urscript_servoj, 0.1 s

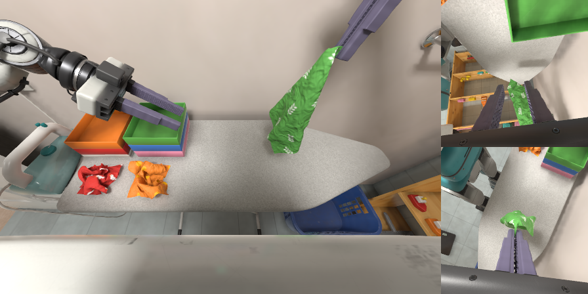R joints 138 41 -114 80 -42 103 114, 432 -219 1226, -12 23 -96, 96 27 -6, 3. L joints 71 65 -62 113 -53 64 -50, 411 110 1086, 0 -82 -58, 100 0 0, 40. Torso joints 384. Base. Head 0 55. Camera 142 0 1342, 57 0 -82, 0 -100 0
servoj([2.4011, 0.7191, -1.9835, 1.3898, -0.7339, 1.7996, 1.9885]) # right
rq_move(249) # right
servoj([1.2417, 1.1358, -1.0811, 1.9685, -0.9331, 1.1192, -0.8639]) # left
rq_move(175) # left
set_torso([0.384])
set_base([0.000, 0.000, 0.0000])
set_head([0.0008, 0.9587])

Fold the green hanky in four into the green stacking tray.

servoj([2.4092, 0.7178, -1.9676, 1.4300, -0.6949, 1.7235, 2.1041]) # right
rq_move(243) # right
set_head([-0.0006, 0.9576])
